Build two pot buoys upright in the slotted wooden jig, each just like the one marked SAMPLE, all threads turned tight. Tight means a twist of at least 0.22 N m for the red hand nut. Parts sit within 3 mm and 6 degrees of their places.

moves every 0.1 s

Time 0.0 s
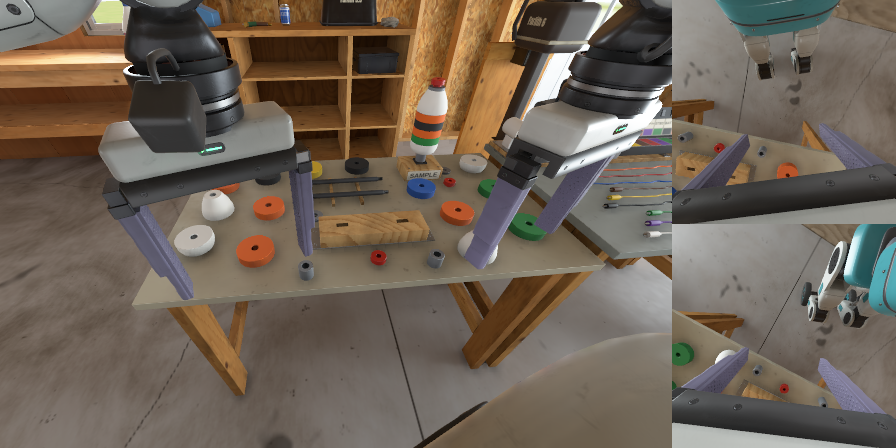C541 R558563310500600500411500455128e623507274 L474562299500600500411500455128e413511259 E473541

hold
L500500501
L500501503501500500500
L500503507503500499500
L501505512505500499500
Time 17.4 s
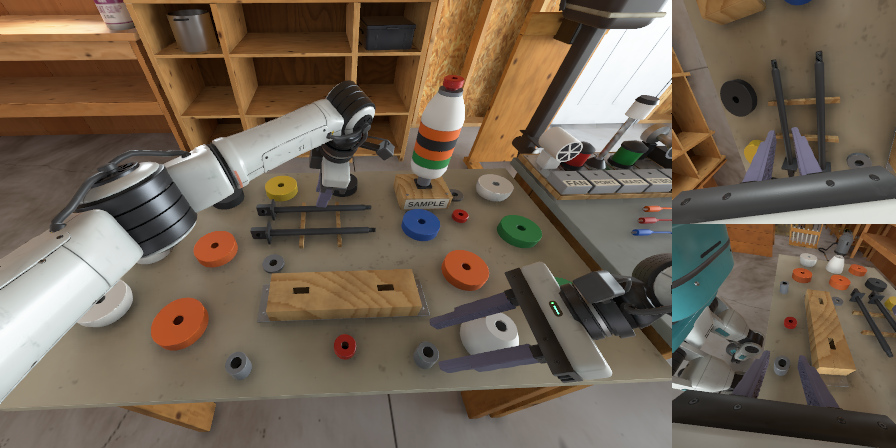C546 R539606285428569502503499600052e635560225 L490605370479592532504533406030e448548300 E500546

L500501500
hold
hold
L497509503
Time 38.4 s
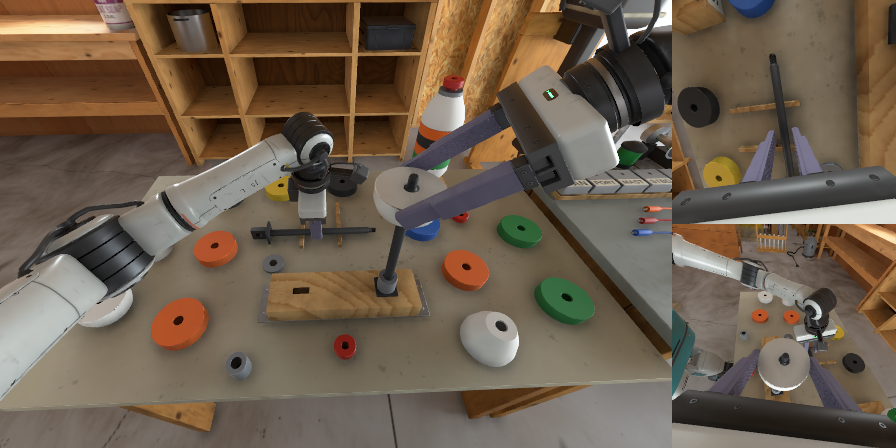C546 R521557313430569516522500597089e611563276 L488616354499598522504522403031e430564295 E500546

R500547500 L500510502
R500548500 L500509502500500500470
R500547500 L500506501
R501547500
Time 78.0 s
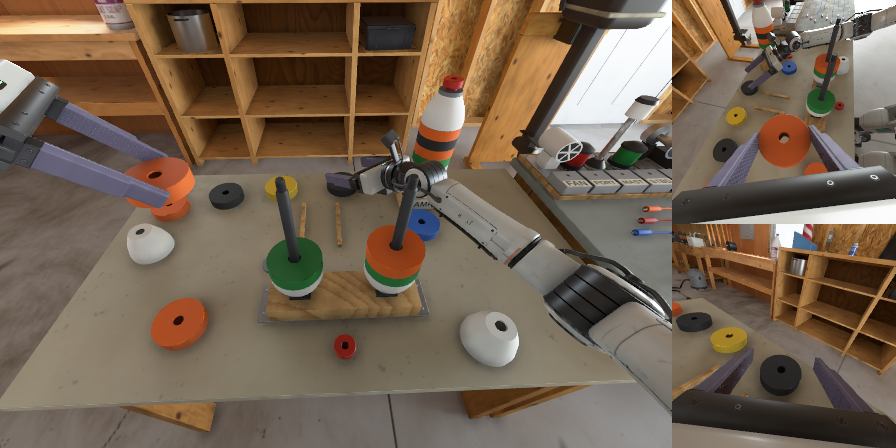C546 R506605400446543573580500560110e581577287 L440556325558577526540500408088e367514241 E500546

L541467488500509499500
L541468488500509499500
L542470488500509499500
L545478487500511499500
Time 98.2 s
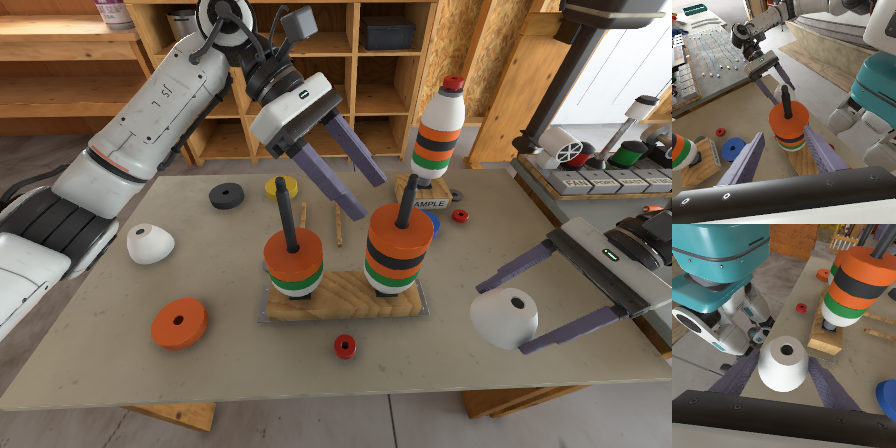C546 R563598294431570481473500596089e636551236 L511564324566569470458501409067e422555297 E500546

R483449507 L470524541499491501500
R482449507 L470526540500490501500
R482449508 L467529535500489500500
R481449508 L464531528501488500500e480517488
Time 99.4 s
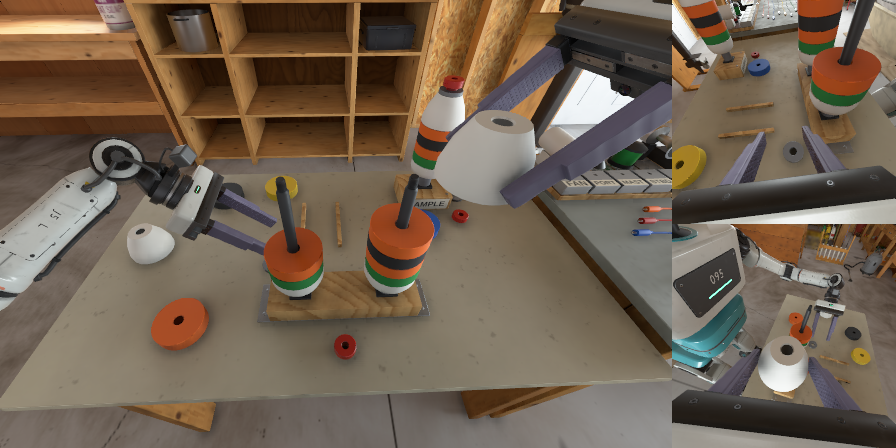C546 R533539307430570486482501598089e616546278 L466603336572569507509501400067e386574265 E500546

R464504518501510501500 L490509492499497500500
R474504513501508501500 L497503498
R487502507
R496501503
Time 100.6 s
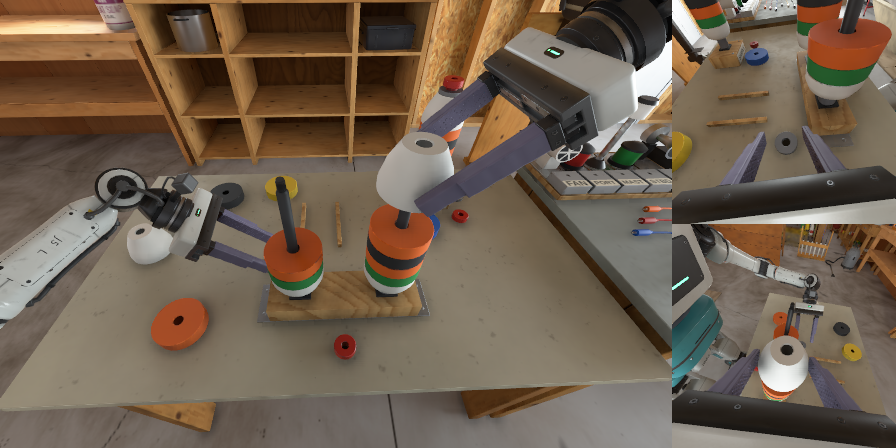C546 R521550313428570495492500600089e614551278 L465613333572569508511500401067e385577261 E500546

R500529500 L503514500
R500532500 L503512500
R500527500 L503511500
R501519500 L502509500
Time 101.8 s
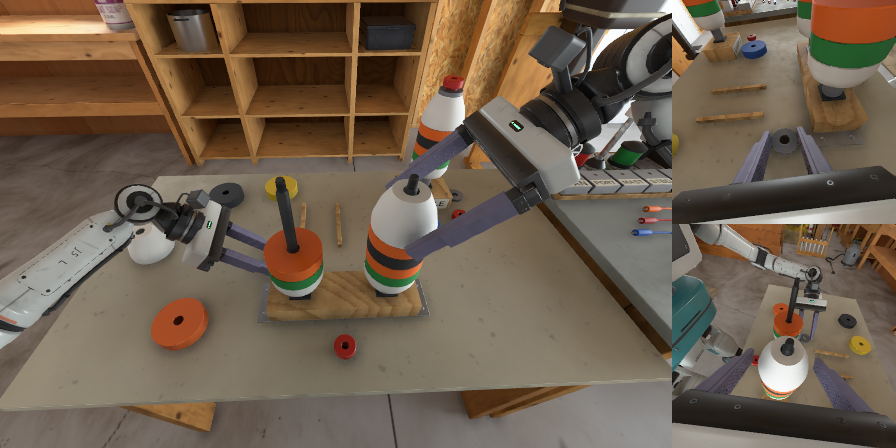C546 R521565313428570495493500600110e616558273 L467620334572569508511500401047e387579261 E500546

hold
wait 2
R508492501 L500489500
R518485502500500500460 L501476501
R528481504500501500460 L503464504
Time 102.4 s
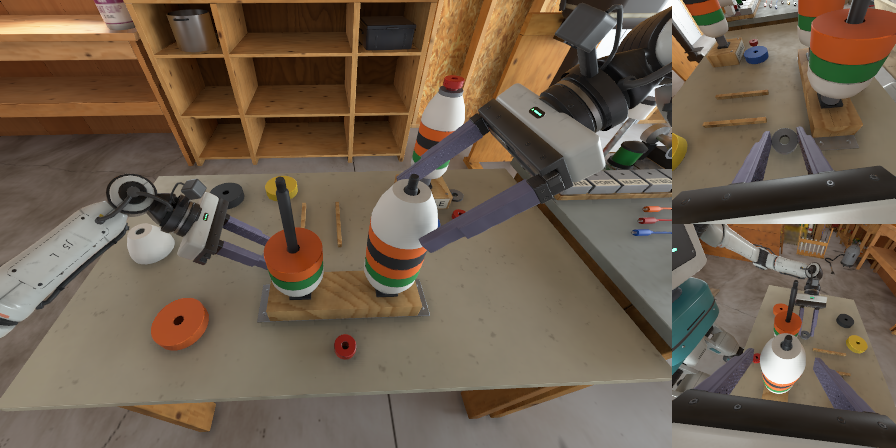C546 R525561313428570495493500600110e618556272 L467615334571569508511500401047e386578261 E500546

R536484508500503501460 L507458508
R541496514500507501500 L513456514
R543510520499510502500 L518457520
R543518523500511502461 L522459524
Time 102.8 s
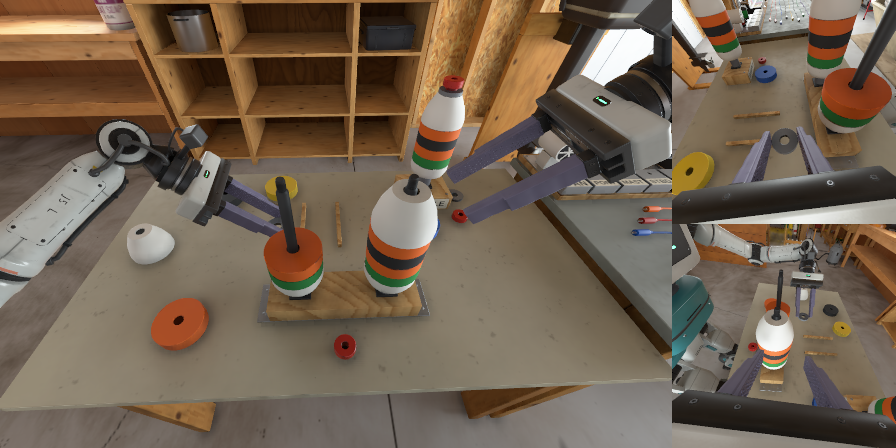C546 R545561320427568503505500600063e624554264 L473594341571570508511500401047e390572271 E500546

R542521523500512502500 L524461524
R541522523500512502500e514496474 L525460520
R541522524501513502500e511496478 L526458515
R539524526501514502500e508499481 L526457505
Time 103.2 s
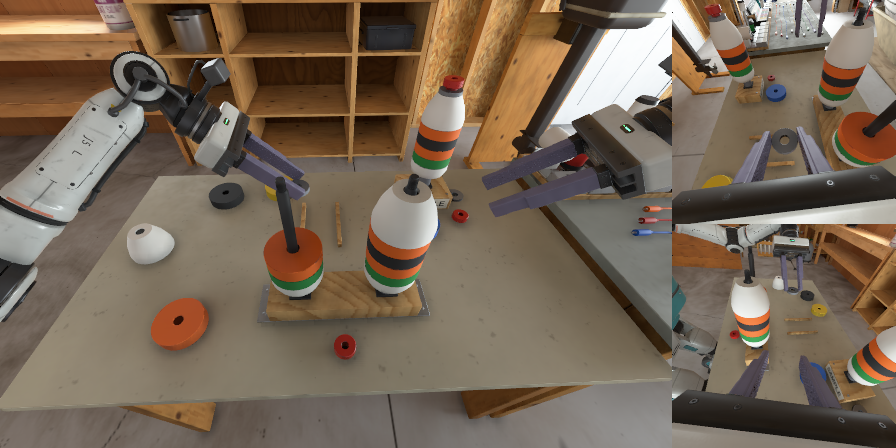C546 R563570331426565518523500597056e630554253 L484576349571570508511500401047e400563285 E500546

R536526527501515502500 L526457495
R532528530501516502500 L526459485
R528529532501517502500 L525461477
R523531533501518502500 L523465471
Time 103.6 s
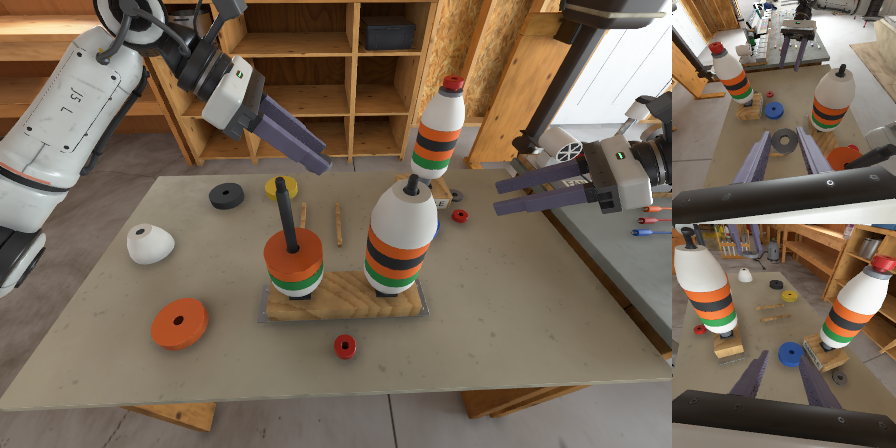C546 R576583344430562536546500589056e632555247 L495559341571570508512500401047e405555290 E500546

R517531532502518502500 L523467466
R512531532502518502500 L522467465
R508531532502518502500 L522468465
R504530530503517502500 L525472465500502500500e515487509
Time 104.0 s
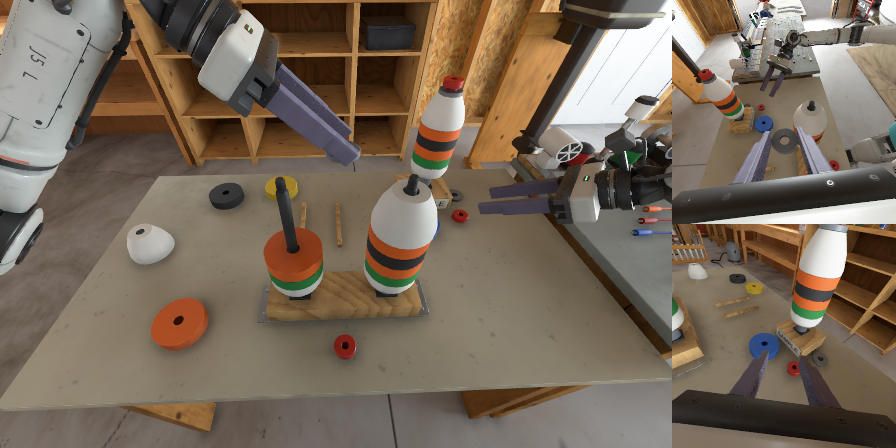C546 R581596358440559555568500574056e631560247 L505545326571570508511500401047e408549293 E500546

R501527527503516502500 L530478466500503500500
R499522523502513502500 L536488472500504500500
R499517518501510501500 L538497478500506499500
R499510509501506500500 L533502485499506499500
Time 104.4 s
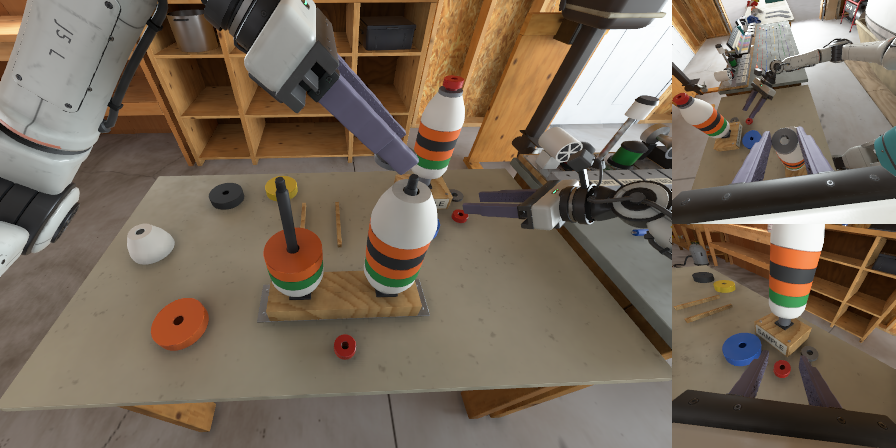C546 R581605367450556566580500561056e628565248 L521540314572570503504500400047e418545297 E500546

R499502503 L524503490500504499500
L513502495500502500500
L504501498500501500500
hold
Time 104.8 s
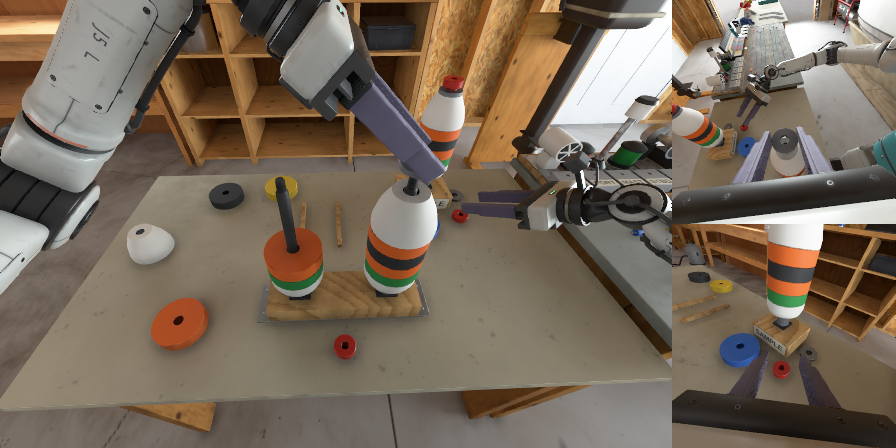C546 R581605367450556567580500560056e628566248 L526541313572570501501500400047e423544299 E500546

hold
R498509502 L499505501
R497518504 L499511501
R496524506 L499514501
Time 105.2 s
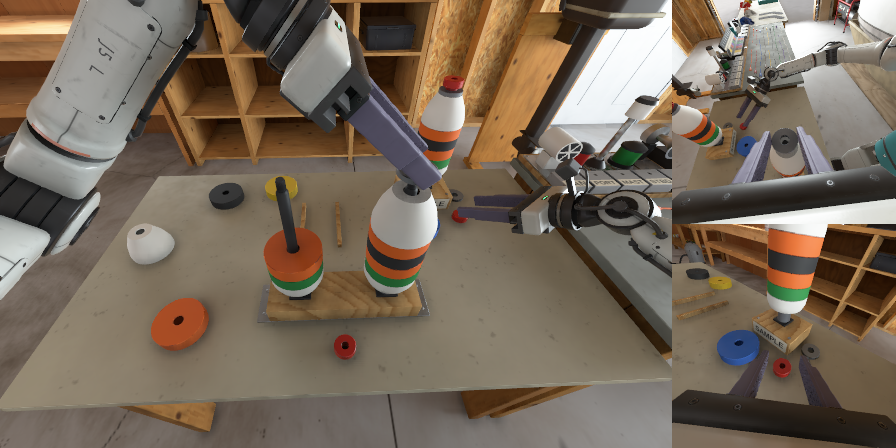C546 R580610368450556567580500560056e627568249 L525544313572570501501500400047e422546298 E500546

R496524506 L499514500
R496521505 L500513500
R497515504 L500511500
R499508502 L500507500
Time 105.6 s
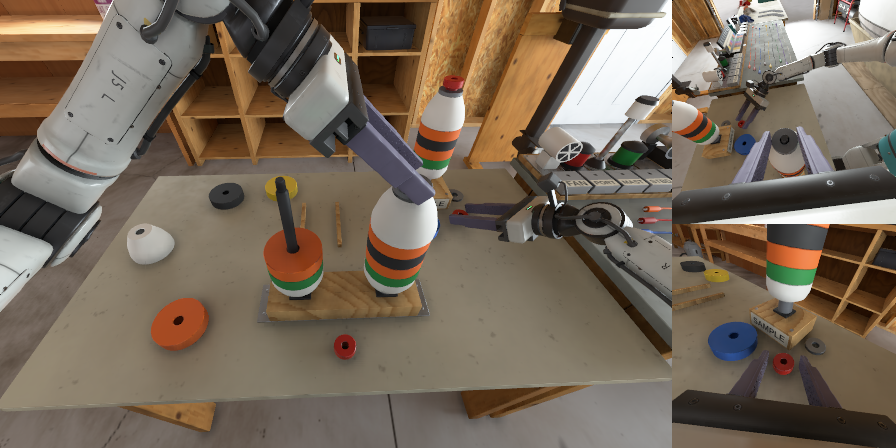C546 R579618370450555567580500560056e623573252 L525549313572570501501500400047e421550297 E500546

hold
hold
R500500500500500500468 L500499500500500500521
hold
R500501500 L500500500
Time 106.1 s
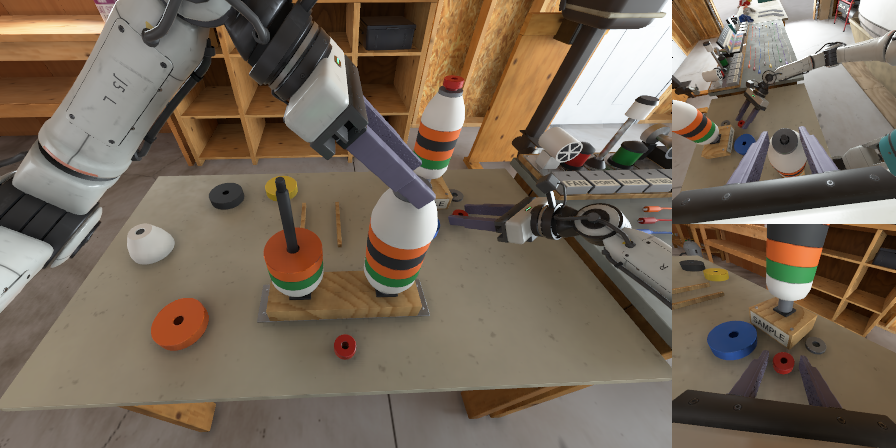C546 R579619371450556567580500560056e623573252 L525550313572570501501500400065e420550297 E500546

hold
hold
hold
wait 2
R500489500 L491491500
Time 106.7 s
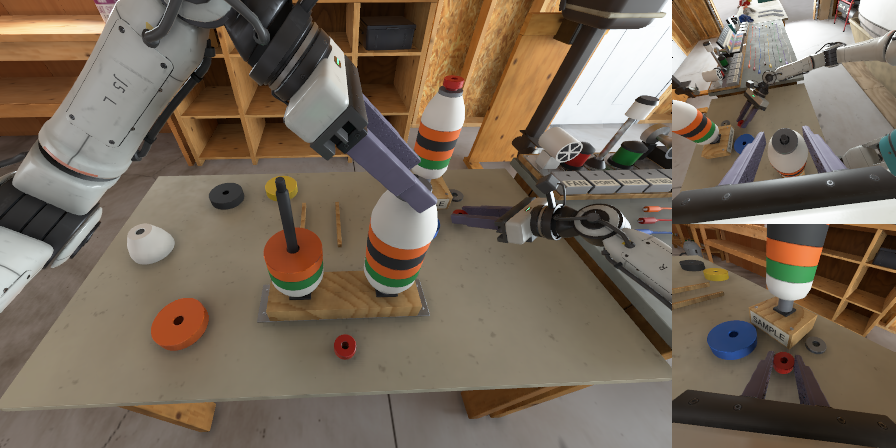C546 R578619370450556567580500560037e623573252 L525549313572570501501500400068e420550297 E500546

R499476499 L481483502500499500540
R496464496500498500500 L469481508500497500500
R491458492500494500500 L461484515500494499500
R485456486499490500500 L457491525500490498500
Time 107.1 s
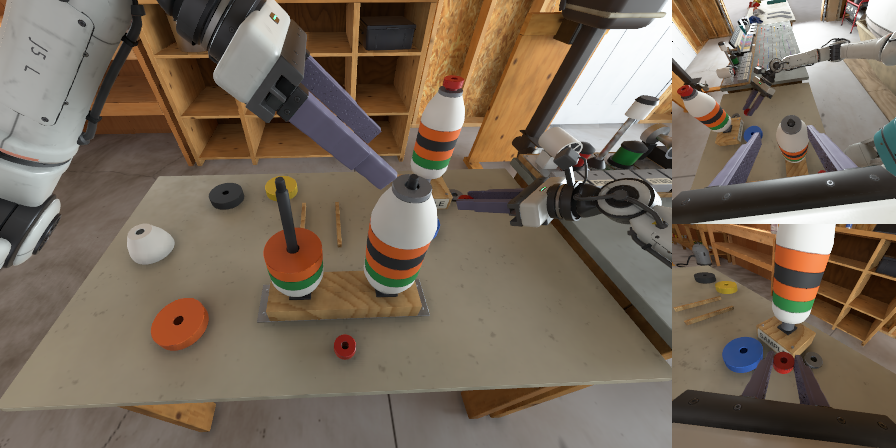C546 R576603368447556564576499564037e626567251 L510542318572569506508500400095e412547295 E500546

R478456481499486501500 L456500533500488498500
R474459477500483501500 L456504536500487498500
R473461475500482500500 L456505537500486498500e475510484
R473461474500482500500 L456504536501486498500
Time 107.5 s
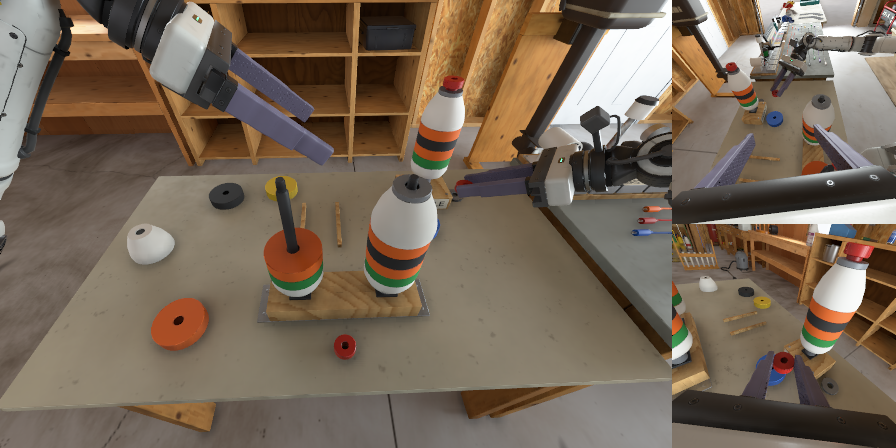C546 R565585358433556549559500581037e628562253 L491543333572566521528500404108e400551288 E500546

R473462474500482500500 L456504536501486498500
R472462473500481501500 L456505536501486498500
R473461473500481501500 L456507536501486498500
R474461474500482500500 L455509536501486498500
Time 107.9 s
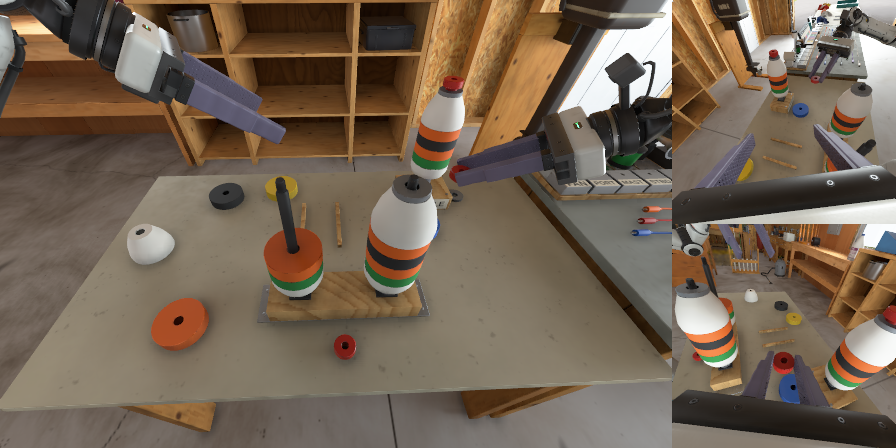C546 R555570347423556531537500593037e626559259 L474545347569564535545500411108e391553281 E500546

R474462474500482500500 L456513535501486498500
R473462473500482500500 L457518534502487498500
R474462473500482500500 L459522533502487498500
R475462473499482500500 L460526531502487499500
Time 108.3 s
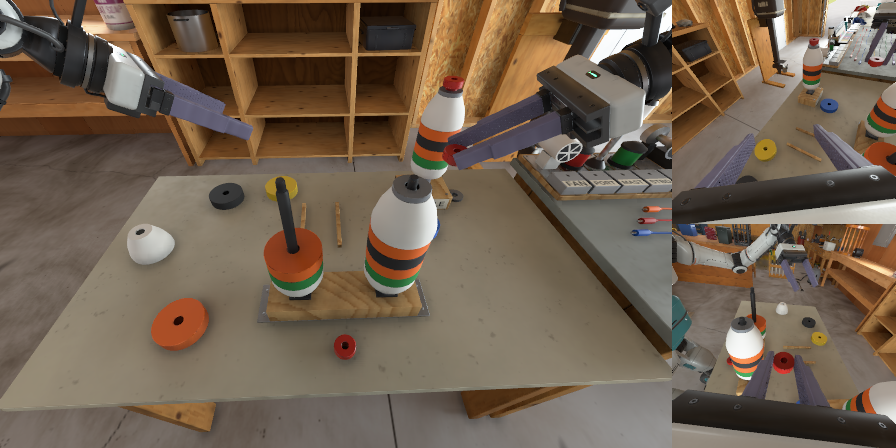C546 R542551334417556507508500600037e621554269 L453554364562560551564500423108e385556275 E500546

R475464473499482501500 L462530529501488499500
R474470472500482501500 L465535527501489499500
R473478471500482500500 L467538526502490499500
R473489471500483500500 L470541523502491499500
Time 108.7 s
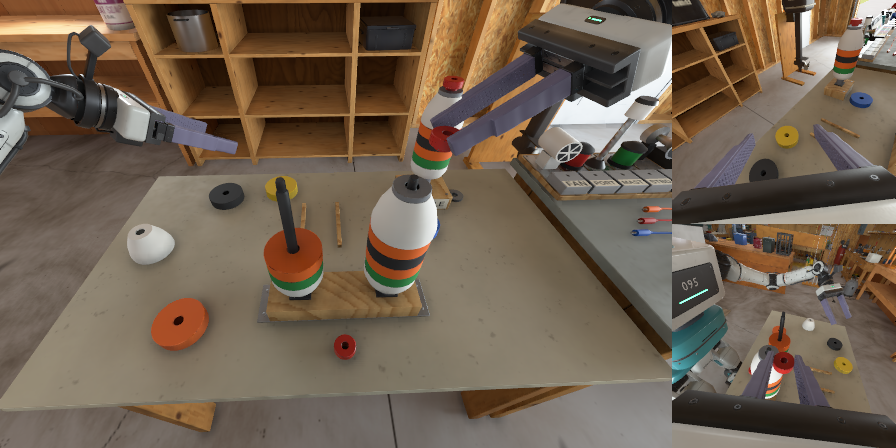C546 R532540323418556487484500599037e613549280 L439568374555558560574500432108e383562269 E500546

R474498472500484500500 L472543521501491499500
R478503476500487501500 L476546518501492499500
R484504483500491501500 L479548517501493500500
R492502491 L481548515501494500500
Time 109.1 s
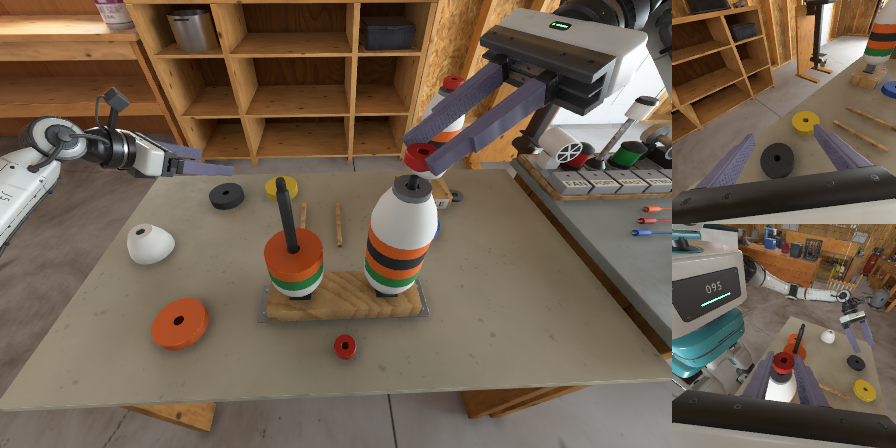C546 R522540313422556471465499594037e607551284 L428588382548557567581500442108e383569266 E500546

L484546512501495500500
R500500500500500500500 L487539509501496500500
L490528507501497500500
L495515504500498500500
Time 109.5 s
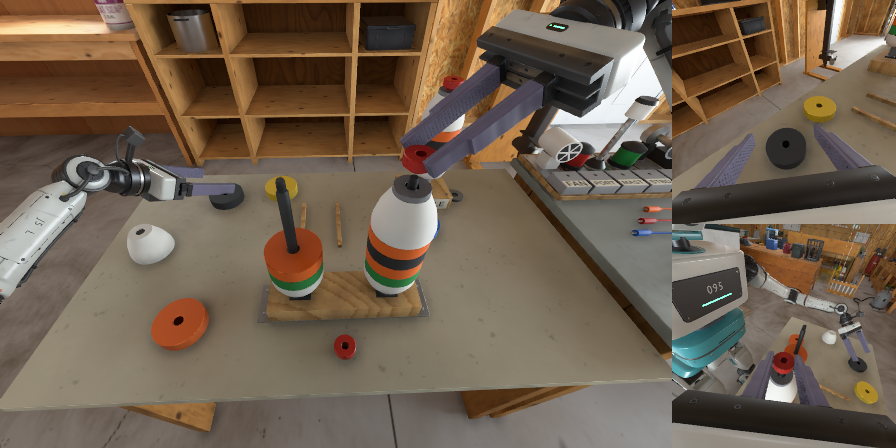C546 R522540312422556470464500593037e607551284 L422605387544556570585500447108e386574265 E500546

hold
L500500500
hold
L500501501
R500503500 L501508503
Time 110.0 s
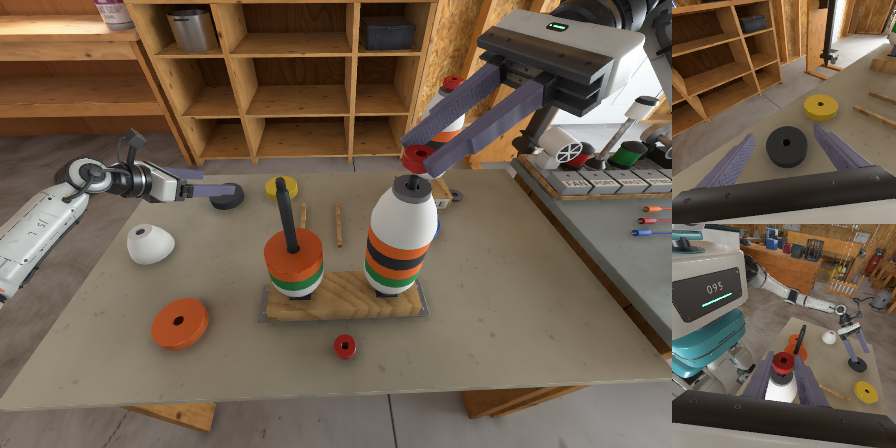C546 R522540312422556470464500593037e607551284 L422606387544556570585500447108e387575265 E500546

R500507500 L503517505
R500509500 L505523505
R500508500 L504524506
R500507500 L503521506
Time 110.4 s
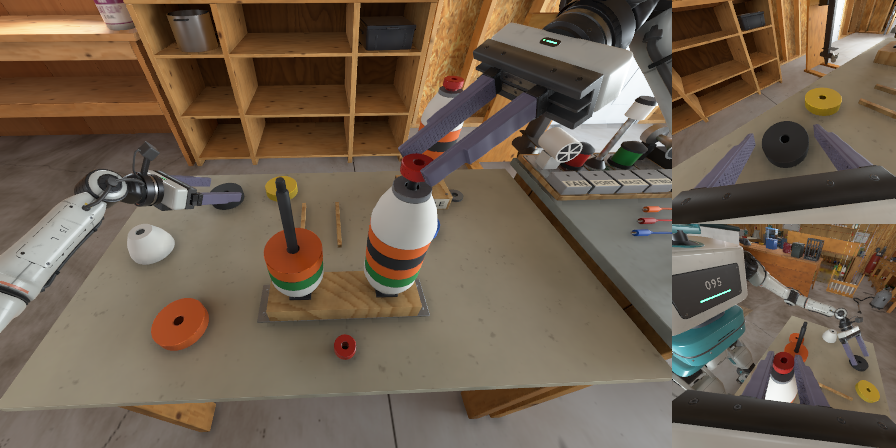C546 R522544312422556470464500593037e607553283 L423615390544556570585500447108e390578267 E500546

R500506500 L503515504
R500504500 L501508502
hold
R500501500
